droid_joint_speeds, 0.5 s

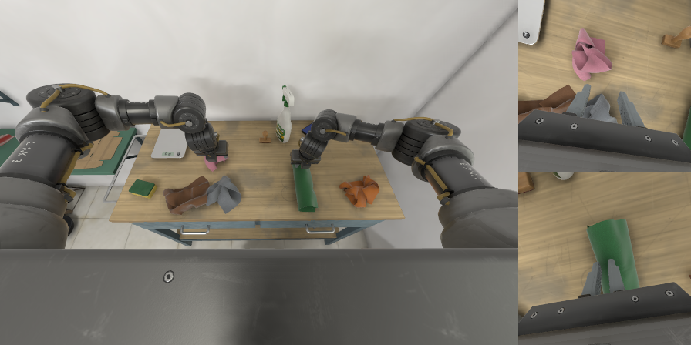R joints 69 26 -92 91 -71 -33 149, 551 -184 922, 26 0 -97, 1 -100 1, 14. L joints 81 26 -100 106 -74 -33 168, 545 168 1001, 38 0 -93, 0 -100 0, 50. Torso joints 893. Base. Head 0 59. Camera 118 0 1573, 52 0 -86, 0 -100 0

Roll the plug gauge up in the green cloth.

[-0.01, 0.08, 0.01, 0.03, 0.03, 0.01, -0.06, 0.87, 0.00, 0.00, 0.00, 0.00, 0.00, 0.00, 0.00, 0.55, 0.000, 0.000, 0.000, 0.000, 0.00, 0.00]
